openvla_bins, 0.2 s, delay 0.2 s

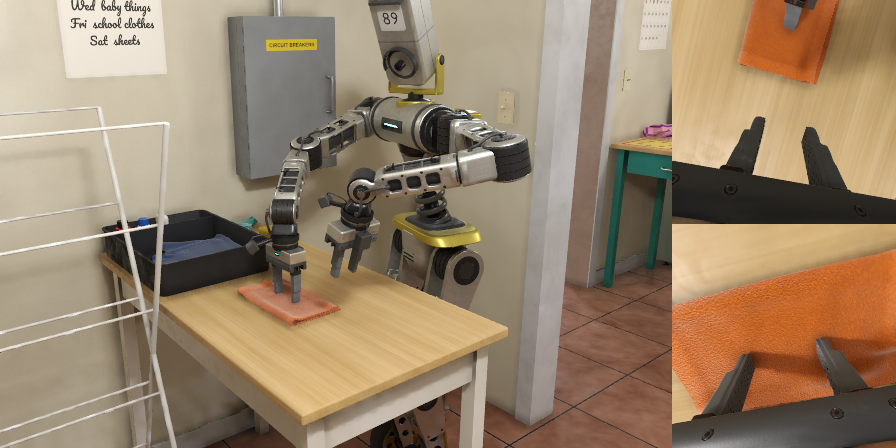R -121 171 1580, 1 96 28, -61 -22 76, 67. L 18 99 1409, -18 85 50, 76 -19 62, 40. Base. Camera 631, -1 -96 -28

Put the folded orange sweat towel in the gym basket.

128 128 128 128 128 128 147 128 128 128 128 128 128 94 128 128 128
